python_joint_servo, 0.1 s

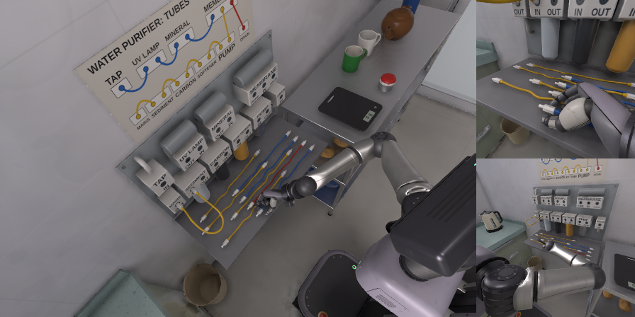R joints 70 50 91 120 33 38 -73, 478 39 817, 0 71 -71, 100 0 0, 12, tips 13 22 104, 13 57 105, 6 37 62, -8 34 56. Torso joints 672. Base. Camera 211 270 1786, 43 -31 -85, -75 -65 -15
arm.servo_j([1.218, 0.878, 1.580, 2.087, 0.583, 0.656, -1.275])
arm.gripper.move(0.012)
arm.move_thumb(0.013, 0.022, 0.104)
arm.move_index(0.013, 0.057, 0.105)
arm.move_middle(0.006, 0.037, 0.062)
arm.move_ring(-0.008, 0.034, 0.056)
torso.move(0.672)
base.move(0.000, 0.000, 0.000)

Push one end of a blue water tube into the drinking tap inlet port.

arm.servo_j([1.210, 0.873, 1.577, 2.076, 0.572, 0.648, -1.273])
arm.move_thumb(0.013, 0.021, 0.105)
arm.move_middle(0.006, 0.037, 0.061)
arm.move_ring(-0.008, 0.034, 0.057)
